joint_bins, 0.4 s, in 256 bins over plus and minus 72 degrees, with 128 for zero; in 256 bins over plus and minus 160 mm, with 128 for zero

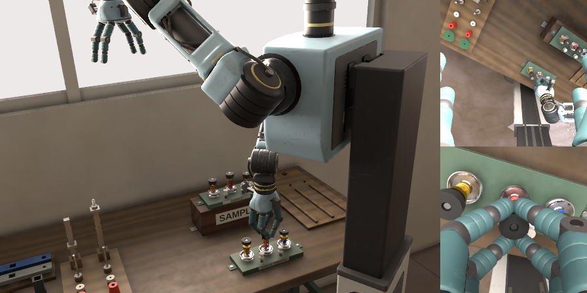R joints 61 19 -121 114 44 -70 -144, 213 -36 91, 0 0 -100, -24 -97 0, 0, tips 19 -7 132, 19 7 132, -19 8 132, -19 -7 131. L joints 131 5 -128 43 -40 101 -62, 559 116 606, 0 0 -100, 0 -100 0, 112, tips 19 66 131, 19 -66 131, -19 -66 131, -19 66 131. Torso joints 832. Base. Camera -323 847 777, 57 -73 -37, -80 -59 -5

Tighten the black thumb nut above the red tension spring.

108 136 147 128 118 116 202 0 128 138 123 128 114 120 128 114 120 128 142 121 128 128 128 128 128 128 128 255 128 128 128 128 128 128 128 128 128 128 128 128 128 128 128 128
